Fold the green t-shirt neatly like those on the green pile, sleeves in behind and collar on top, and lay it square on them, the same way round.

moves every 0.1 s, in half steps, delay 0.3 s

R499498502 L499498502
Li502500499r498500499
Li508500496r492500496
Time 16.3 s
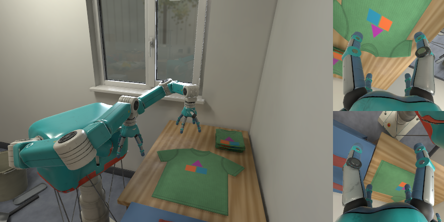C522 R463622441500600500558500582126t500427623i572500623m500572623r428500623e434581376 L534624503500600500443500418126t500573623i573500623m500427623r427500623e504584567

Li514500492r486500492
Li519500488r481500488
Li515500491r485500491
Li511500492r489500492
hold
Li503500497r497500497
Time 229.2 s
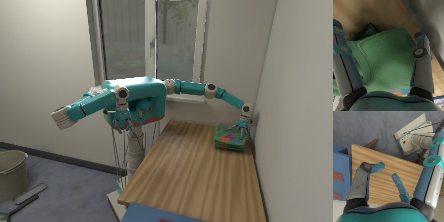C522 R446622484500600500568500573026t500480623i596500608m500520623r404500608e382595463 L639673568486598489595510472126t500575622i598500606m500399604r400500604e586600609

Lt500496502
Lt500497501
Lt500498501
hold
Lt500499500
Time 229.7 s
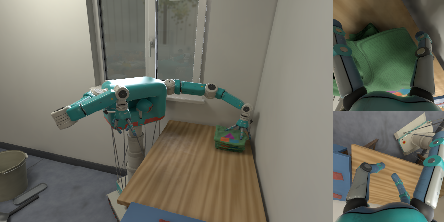C522 R446622484500600501568500573026t500480623i596500608m500520623r404500608e382595463 L639673568486598489595510472126t500574622i598500606m500399604r400500604e586600609

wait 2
L499496502498500499500t500499500
L499496502498500496500t500498501
L499494502499498494500
L500492503501498493500
L502492501500500490500
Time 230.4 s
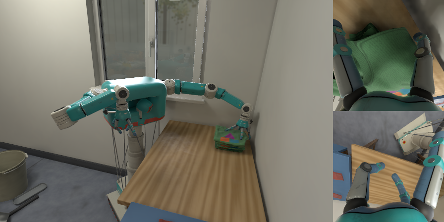C522 R446622484500600501568500573026t500480623i596500608m500520623r404500608e382595463 L639673568487598489595510472126t500571623i598500606m500399604r400500604e586600610

L502492501499500489500
L502490501497500487500
L500490503497500487500
L499492502499500489500
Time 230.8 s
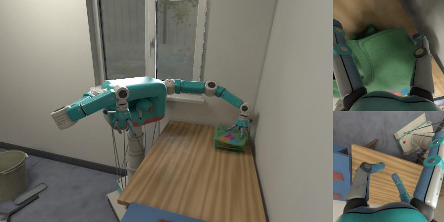C522 R446622484500600501568500573026t500480623i596500608m500520623r404500608e382595463 L640672568492599489596504473126t500569624i598500606m500399604r400500604e587596614

L500494500499500492500m500501501
L502496501499500494500
L500496503501500496500
L499496502500500497500m500503503
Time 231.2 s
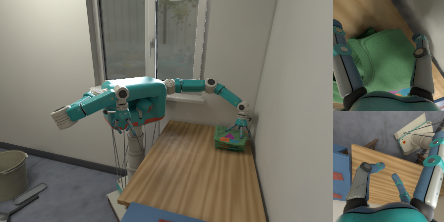C522 R446622484500600500568500573026t500480623i596500608m500520623r404500608e382595463 L640671568501599488596495473126t500569624i598500606m500399603r400500604e587592619

L500498500
Lm500503503
Lm500503503
hold
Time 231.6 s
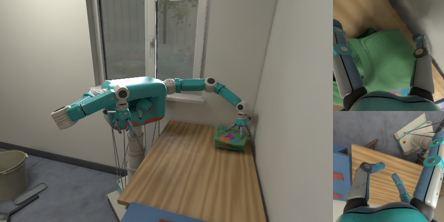C522 R446622484500600501568500573026t500480623i596500608m500520623r404500608e382595463 L640670568504599488596493473126t500569624i598500606m500398603r400500604e587591620

hold
L500496503500500503500
L502492501501500508500
L500492500501500511500
L499492502501500511500
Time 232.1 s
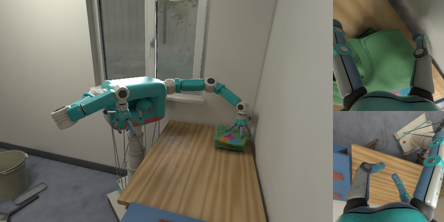C522 R446622484500600500568500573026t500480623i596500608m500520623r404500608e382595463 L640670568504599488596493473126t500569624i598500606m500399604r400500604e587591619

L499496502502500510500
L499498502501500508500
L500502500500502510500
L500506500498500509500
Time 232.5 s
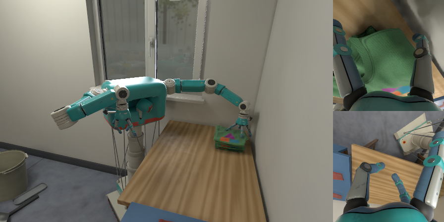C522 R446622484500600501568500573026t500480623i596500608m500520623r404500608e382595463 L640669568496599489596501473126t500569624i598500606m500401606r400500604e587593616

L499512502499500507500
L499512502501500506500
L499510502501500506500
L497506500501500506500
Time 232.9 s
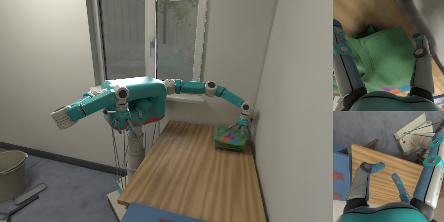C522 R446622484500600500568500573026t500480623i596500608m500520623r404500608e382595463 L640671568488599488596508472126t500569624i598500606m500401606r400500604e586599610

L496502502502502504500
L495498503503502503500
L492494504505500504500
L490492502
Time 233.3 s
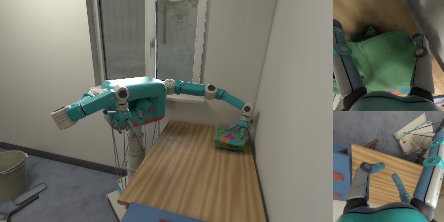C522 R446622484500600500568500573026t500480623i596500608m500520623r404500608e382595463 L640673568484598489595512472126t500569624i598500606m500401606r400500604e586602607

L489492504503500503500
L491492505505500504500
L490492502503500505500
L490490502505502504500
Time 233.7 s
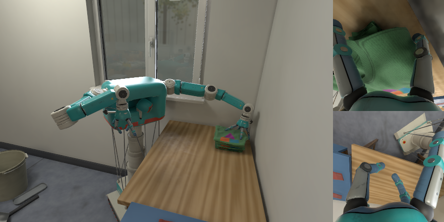C522 R446622484500600501568500573026t500480623i596500608m500520623r404500608e382595463 L638673569482598491595515472126t500569624i598500606m500401606r399500604e586602606

L492486504505502504500
L492486504505500504500
L493486502503500503500
L493484502503500503500
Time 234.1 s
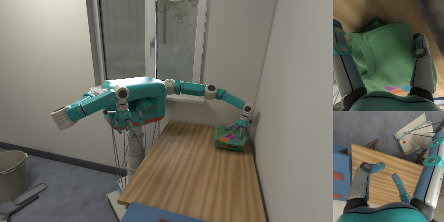C522 R446622484500600501568500573026t500480623i596500608m500520623r404500608e382595463 L636671569479598495594519472126t500569624i598500606m500401606r399500604e586601606

L492484504503500503500
L492484504503500503500
L493484502503500503500
L493486502503500503500
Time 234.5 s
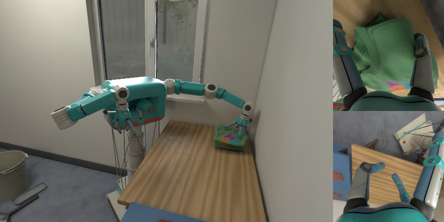C522 R446622484500600501568500573026t500480623i596500608m500520623r404500608e382595463 L635669570476597498594522472126t500570624i598500606m500401606r399500604e586599606

L492486501503502503500
L490486502502502504500
L489488504503500505500
L489490504503500505500t500499500
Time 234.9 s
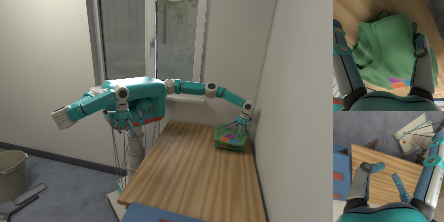C522 R446622484500600501568500573026t500480623i596500608m500520623r404500608e382595463 L633666570475597500593524473126t500570623i598500606m500401606r399500604e586598606

L489492504503500505500
L489494504502500504500t500499500
L489494504502500504500
L489494504502500504500
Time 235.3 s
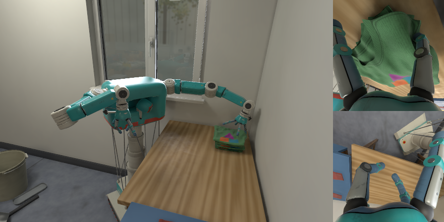C522 R446622484500600501568500573026t500480623i596500608m500520623r404500608e382595463 L631664571471596503592528473126t500571623i598500606m500401606r399500604e586597606

L489494504502500504500t500498501
L489494504503500503500
L488496505503500503500
L486498504t500498501
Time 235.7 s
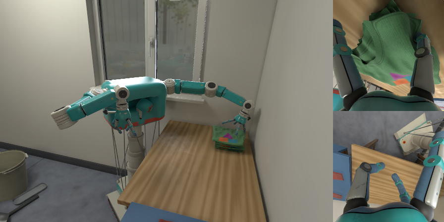C522 R446622484500600500568500573026t500480623i596500608m500520623r404500608e382595463 L629663571468595504591532473126t500571623i598500606m500401606r399500604e586596606

Lt500499500
L496498502
hold
hold
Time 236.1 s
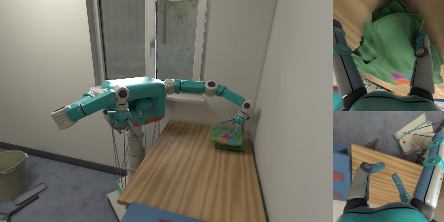C522 R446622484500600501568500573026t500480623i596500608m500520623r404500608e382595463 L627663572467594506591534474126t500572623i598500606m500401606r399500604e586595609

Lt500497501
L499496502t500500501i498500502m500526517r504500504
hold
L500492500
L502490501
L502486501
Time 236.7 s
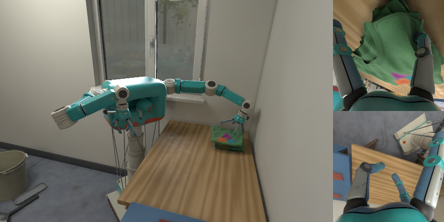C522 R446622484500600501568500573026t500480623i596500608m500520623r404500608e382595463 L627663572467594506591534474126t500572622i598500607m500405610r400500605e586594609

L500482500500500497500t500499500
L500472500497500495500
L500462500496500492500
L501464498498500490500t500501500
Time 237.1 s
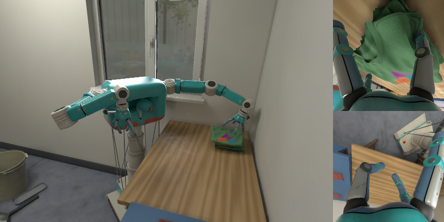C522 R446622484500600501568500573026t500480623i596500608m500520623r404500608e382595463 L627661572467594506590534474126t500573623i596500608m500427623r403500608e586594608

L500472497498500490500e500472516
L501482496496500489500e498474519
L501490496496500489500
L501496496498500490500
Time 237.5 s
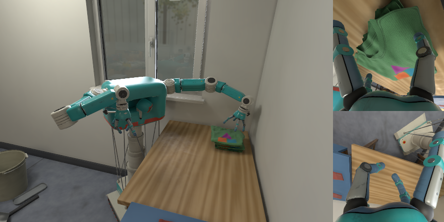C522 R446622484500600500568500573026t500480623i596500608m500520623r404500608e382595463 L627655571472596504592528473126t500572623i596500608m500427623r403500608e586588613

L503496497498500493500
L501496496498500493500
L500496497498500493500
hold
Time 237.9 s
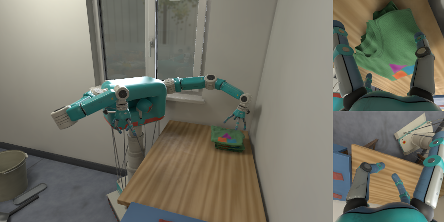C522 R446622484500600500568500573026t500480623i596500608m500520623r404500608e382595463 L628653570480598502594520473126t500573623i596500608m500427623r403500608e586584616

hold
L500498500
hold
hold
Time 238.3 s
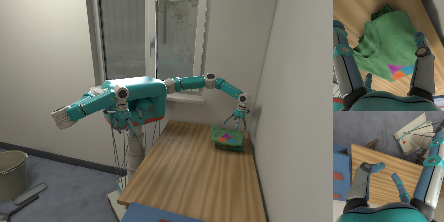C522 R446622484500600501568500573026t500480623i596500608m500520623r404500608e382595463 L628652569484599501595516473126t500573623i596500608m500427623r403500608e586583618

hold
R499494502 L499498502
R499490502e500492500 Le500494497
R499486502e499488502 L499498502e500492497
R499482502e499484502 L499498502e501492498
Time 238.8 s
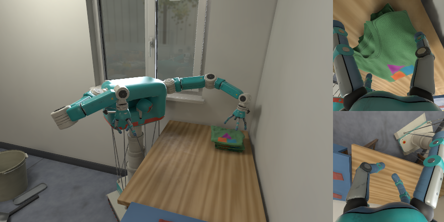C522 R446622484500600501568500573026t500480623i596500608m500520623r404500608e382595463 L628653569484599501595516473126t500573623i596500608m500427623r403500608e586583618

R499478502e499482502 Le500490497
R500476503e499478502 Le500490497
R499472502e499476502 Le500490497
R499468502e499472502 Le499484494
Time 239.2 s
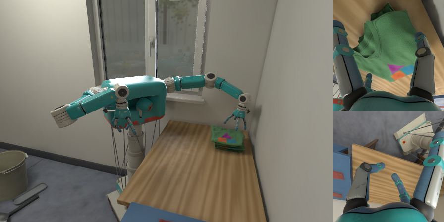C522 R446620484500600501568500573026t500480623i596500608m500520623r404500608e382593464 L628653569484599501595516473126t500573623i596500608m500427623r403500608e586582617

R499466502e499470502 Le501484493
R499464502e499466502 Le499484494
R499462502e499464502 Le501482493
R499458502e499462502 Le499482492
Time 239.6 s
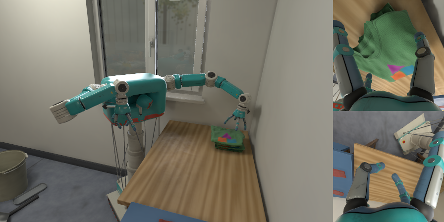C522 R446613484500600501568500573026t500480623i596500608m500520623r404500608e382585464 L628653569484599501595516473126t500573623i596500608m500427623r403500608e586578616

R500456503e499458502 Le500482490
R500456503e500456500 Le499482489
R499456502e499460502 L499498502e499484489
R499454502e500460500 Le498486490
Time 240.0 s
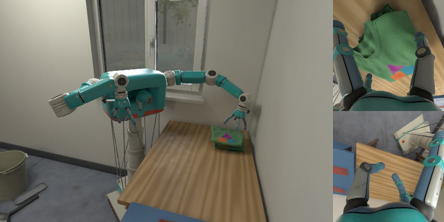C522 R446605484500600500568500573026t500480623i596500608m500520623r404500608e381576464 L628653569484599501595516473126t500573623i596500608m500427623r403500608e586574614

R499452502e500458500 Le498488490
R499452502e500458500 Le496486489
R499452502e500460500 L500498503e496488489
R499460502e500464500 Le495490491
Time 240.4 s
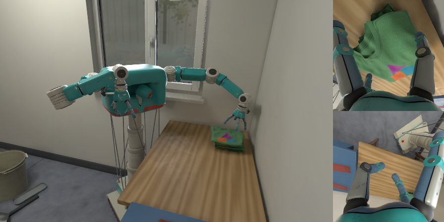C522 R446596484500600501568500573026t500480623i596500608m500520623r404500608e381569464 L628653569484599501595516473126t500573623i596500608m500427623r403500608e586571612

R499462502e500466500 Le493490489
R499460502e500464500 L499496502e494490485
R499458502e500462500 Le493492486
R499460502e500464500 Le493496486
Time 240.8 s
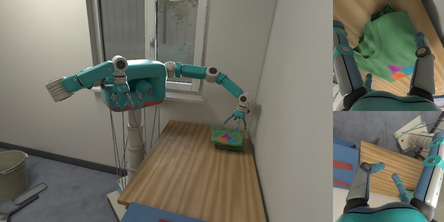C522 R446587484500600500568500573026t500480623i596500608m500520623r404500608e382560465 L628653569483599501595516473126t500573623i596500608m500427623r403500608e585569609

R499464502e499466502 Le491496485
R499466502e500468500 Le489498485
R499466502e499468502 L499496502e488500483
R499468502e497468500 Le485500480
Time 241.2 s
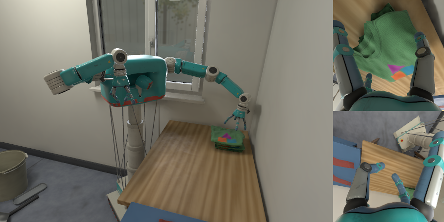C522 R446577484500600500568500573026t500480623i596500608m500520623r404500608e382550465 L628653569483599501595516473126t500573623i596500608m500427623r403500608e583567605

R499472502e497470500 Le482506478
R499476502e497476500 Le481508476
R499478502e500482500 L499496502e481510479
R499482502e500486500 Le484512482
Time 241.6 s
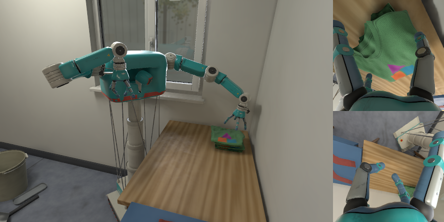C522 R446571484500600501568500573026t500480623i596500608m500520623r404500608e381543465 L628653569483599501595516473126t500573623i596500608m500427623r403500608e580568601

R500486503e500488500 Le484514482
R500488503e500492500 L499496502e484514482
R499492502 Le486510486
hold
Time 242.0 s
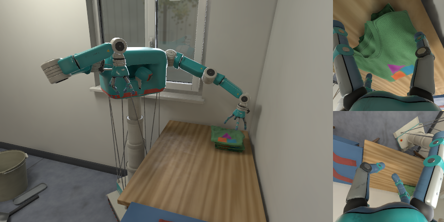C522 R446567484500600500568500573026t500480623i596500608m500520623r404500608e381540465 L628653569483599501595516473126t500573623i596500608m500427623r403500608e578569597

hold
L499496502500502500500
hold
Le510486510
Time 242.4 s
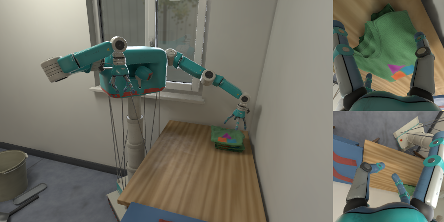C522 R446566484500600501568500573026t500480623i596500608m500520623r404500608e381539465 L628653569484599501595516473126t500573623i596500608m500427623r403500608e575572594

L496498502501500498500
L491498505501500496500
L482500509501500496500
L475498511501500496500
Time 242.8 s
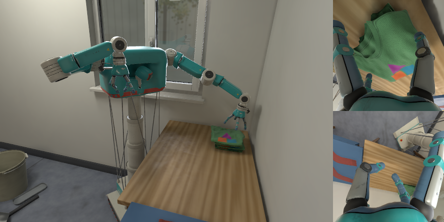C522 R446566484500600501568500573026t500480623i596500608m500520623r404500608e381539465 L628653569483599501595516472126t500573623i596500608m500427623r403500608e576570595

L470500511502500494500
L467502514502500494500
L463504516502500494500
L459506518502500491500
